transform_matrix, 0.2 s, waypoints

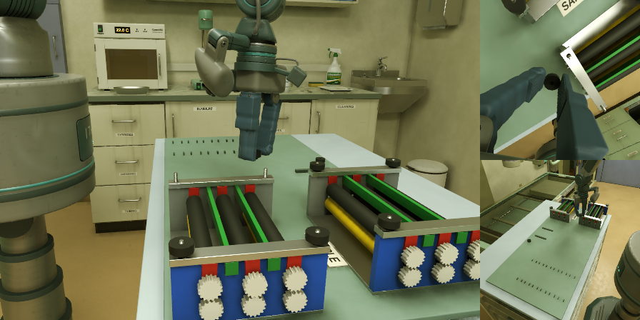R 464 -316 130, -7 -7 -100, -82 -56 10, 24. Base. Camera 296 -905 296, 24 93 -28, 97 -25 1
matrix: 0.567 -0.820 -0.073 0.464 -0.823 -0.564 -0.067 -0.316 0.013 0.098 -0.995 0.130; gripper: 0.024
base: 0.000 0.000 0.000

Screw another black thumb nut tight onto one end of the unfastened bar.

matrix: 0.610 -0.788 -0.080 0.403 -0.792 -0.606 -0.069 -0.329 0.005 0.106 -0.994 0.147; gripper: 0.000
